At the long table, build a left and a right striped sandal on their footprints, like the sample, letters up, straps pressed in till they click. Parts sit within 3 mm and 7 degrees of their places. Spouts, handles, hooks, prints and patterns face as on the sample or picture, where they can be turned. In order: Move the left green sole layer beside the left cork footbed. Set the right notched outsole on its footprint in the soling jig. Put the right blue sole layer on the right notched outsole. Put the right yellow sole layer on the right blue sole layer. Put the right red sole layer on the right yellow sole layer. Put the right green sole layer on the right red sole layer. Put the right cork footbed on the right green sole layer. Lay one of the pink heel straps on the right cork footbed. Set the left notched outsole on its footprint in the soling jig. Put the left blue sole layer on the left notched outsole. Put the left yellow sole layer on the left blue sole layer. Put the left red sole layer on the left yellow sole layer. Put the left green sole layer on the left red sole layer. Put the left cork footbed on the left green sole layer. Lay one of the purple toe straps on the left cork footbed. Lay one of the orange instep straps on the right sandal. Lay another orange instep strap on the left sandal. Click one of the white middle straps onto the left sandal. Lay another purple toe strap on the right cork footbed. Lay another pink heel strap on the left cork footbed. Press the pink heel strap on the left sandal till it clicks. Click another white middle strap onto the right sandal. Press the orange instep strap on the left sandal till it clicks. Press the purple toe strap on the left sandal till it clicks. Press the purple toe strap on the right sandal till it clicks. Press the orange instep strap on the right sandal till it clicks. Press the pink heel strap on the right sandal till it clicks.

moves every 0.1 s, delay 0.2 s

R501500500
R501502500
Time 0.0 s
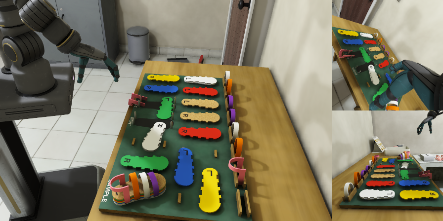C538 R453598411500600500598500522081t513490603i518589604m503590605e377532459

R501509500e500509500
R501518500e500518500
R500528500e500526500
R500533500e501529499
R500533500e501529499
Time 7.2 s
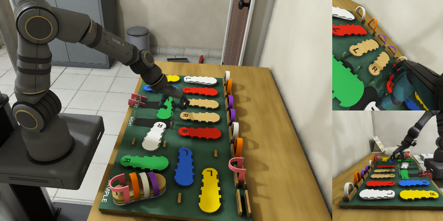C538 R508645440500600500600500491029t513511591i513569591m505537562e427555403

R488516542
R492514528
R496510514
R498506506
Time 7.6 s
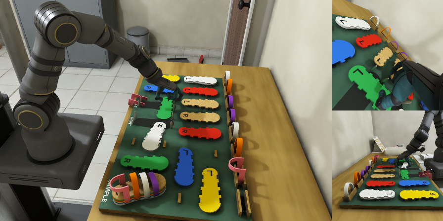C538 R503650459500600500600500491029t513511591i513569591m505537562e437559407

hold
hold
hold
hold
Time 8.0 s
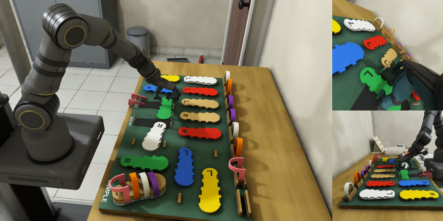C538 R502653462500600500600500491029t513511591i513569591m505537562e439560409

hold
R501499499
R501498498
hold
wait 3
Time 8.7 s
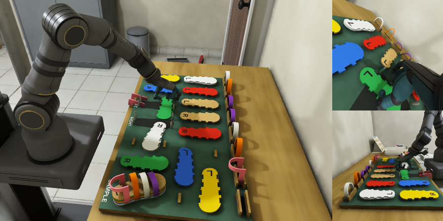C538 R502653462500600500600500491029t513511591i513569591m505537562e439560409

R499504500
R499508500
R499514500
R499518500
R500517499
R500513499
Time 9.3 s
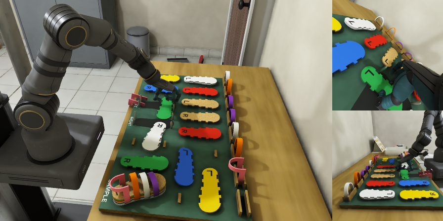C538 R502655462500600500600500491029t513511591i513569591m505537562e441561410

R500507499
hold
hold
hold
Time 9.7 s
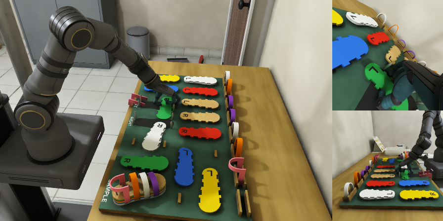C538 R502659462500600500600500491029t513511591i513569591m505537562e443563410

hold
Rt501505500i501495500
Rt501511500i501489500
Rt501512500i501488500
Ri501495500
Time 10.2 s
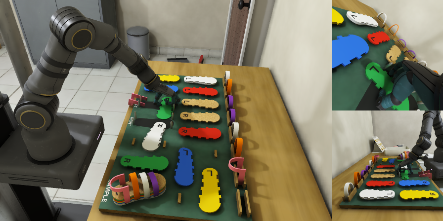C538 R501660462500600500600500491026t513513591i513566591m505537562e443563410

Rt499498499i500498499
Rt500500498i501497498m500500497
hold
R500497500t500503499i500496499
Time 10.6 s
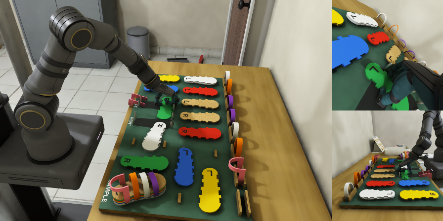C538 R501659462500600500600500491021t513516591i514562592m505537562e443563410

R500492500m500500497
R501485500
R502479499499498502500m500500497
R505474500498494504500m500500497
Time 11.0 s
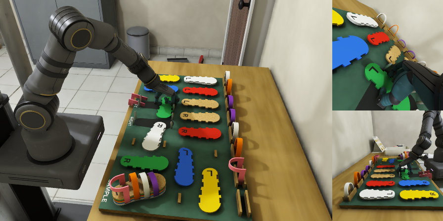C538 R501658462500600500600500491021t513515591i514562591m505537558e442562410

R509473500496489507500
R514476501495484510500
R519481502495477513500
R524487502496471516500e531518479
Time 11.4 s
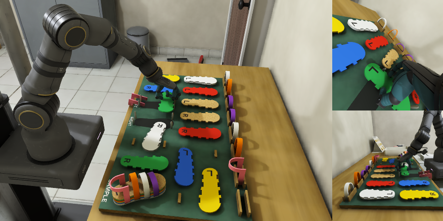C538 R503650463494600496600506500021t513515591i514562591m505537555e440561408

R528492503498465518500
R532495503501460518500
R534497502504457516500
R536499502508455513500
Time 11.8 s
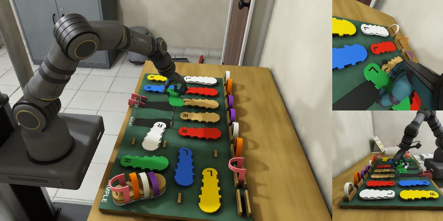C538 R509647464481598489594521526021t513515591i514562591m505537555e447565403

R536499501512455509500
R535500501515454504500
R533500500517455499500
R532501500517456493500
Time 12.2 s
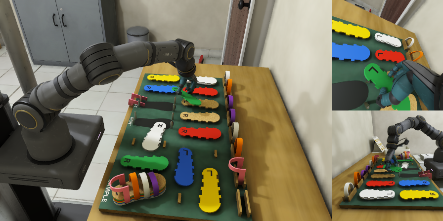C538 R520647465473595486568529567021t513515591i514562591m505537555e462579396

R529504500517459489500
R525507500515463486500
R520511499512471487500
R513513499508480490500
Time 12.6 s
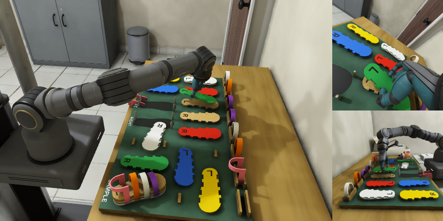C538 R530647465484598493531512594021t513515591i514562591m505537555e470594394

R508512500505488493500
R504508500
hold
hold
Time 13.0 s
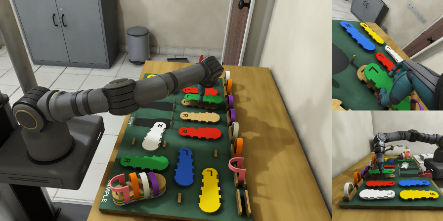C538 R534651465495600499510501599021t513515591i514562591m505537555e472602395

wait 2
R499502499501501500500
R499505499501501501500e501507496
R499510499
R499512499
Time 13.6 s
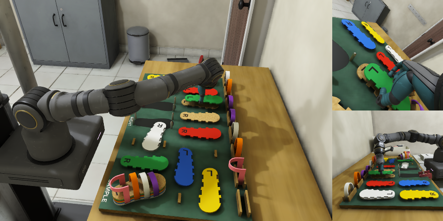C538 R535652466497600500509500600021t513515591i514562591m505537555e473604394

R499511499
R499509500
hold
hold
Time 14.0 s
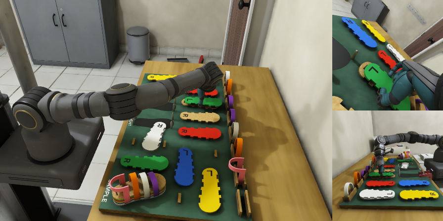C538 R534656466496600501510500600021t513515591i514562591m505537555e473606393

hold
R500500499
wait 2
Rt500501500i500498500
Rt500499500i500499500
Ri500501500
Rt500498500i500502500
Rt499497500i500503500
Rt499497500i499504500
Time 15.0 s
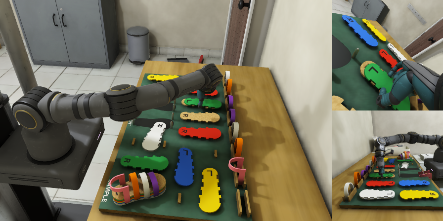C538 R534657466496600501510500600022t513515591i514562591m505537555e473606393

Rt498496500i499505500m500500503
Rt500497500m500500505
Rm500500505
Rm500500504
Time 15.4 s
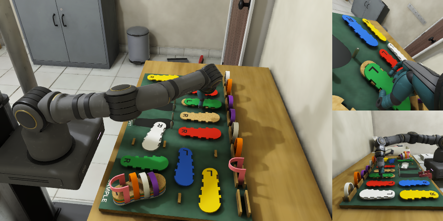C538 R534657466496600501510500600029t512511591i513567591m505537556e473606393

R500498499i500501500m500500503
R500495499
R499489498500502500500
R498484497500506500500
